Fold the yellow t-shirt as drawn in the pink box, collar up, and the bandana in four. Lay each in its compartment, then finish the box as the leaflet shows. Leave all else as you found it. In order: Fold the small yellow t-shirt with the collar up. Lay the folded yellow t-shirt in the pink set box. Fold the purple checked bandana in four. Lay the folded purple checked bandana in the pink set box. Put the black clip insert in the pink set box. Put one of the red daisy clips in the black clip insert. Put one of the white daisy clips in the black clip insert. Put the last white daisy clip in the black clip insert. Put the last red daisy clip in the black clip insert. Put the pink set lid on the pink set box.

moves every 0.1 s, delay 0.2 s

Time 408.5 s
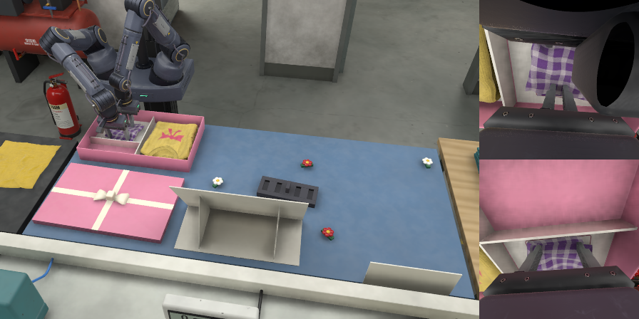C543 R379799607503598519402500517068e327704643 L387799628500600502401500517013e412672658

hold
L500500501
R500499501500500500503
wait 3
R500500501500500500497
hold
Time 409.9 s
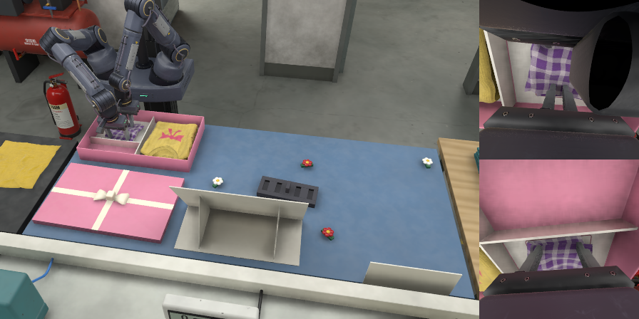C543 R379799608503598520402500517068e327704643 L387799628500600502401499517013e412672658

hold
R500499501500500500500
R500500501
R500501501500500500497 L500500501
R500501501 L499501501
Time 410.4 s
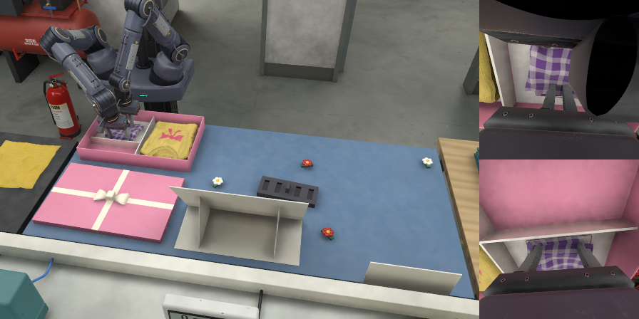C543 R379799608503598520402500517071e327704643 L387799628500600502401499517013e412672658

R500501501 L498501501
R500502501500500500496 L497501501
R500502501500500500508 L496501502
R499502501500500500503 L495501502
L495500502
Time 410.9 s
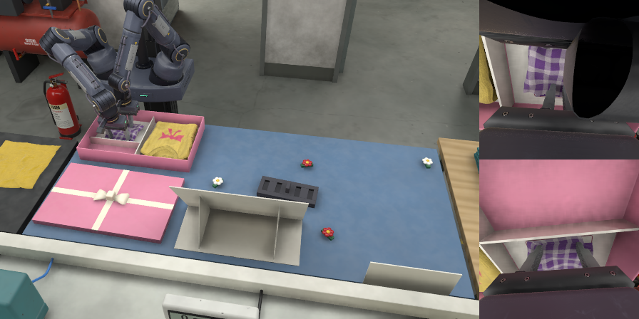C543 R380799608504598520402500517067e327704643 L386799628500600502401499517013e412673658

R499501501 L497501501
hold
R500501501
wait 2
R500496501 L500495501
R500490500 L500489501
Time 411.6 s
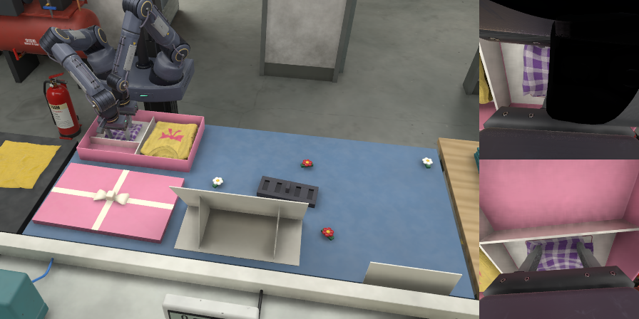C543 R379799608504598520402500517070e327704643 L385799628500600502401500517013e410673658

R500483499 L500482501500500499500
R500478498 L500477501
R499475498500500501500 L500474500
R498474497500500501497 L502474500499500500504
R498474496499500501500 L506475501499501500500
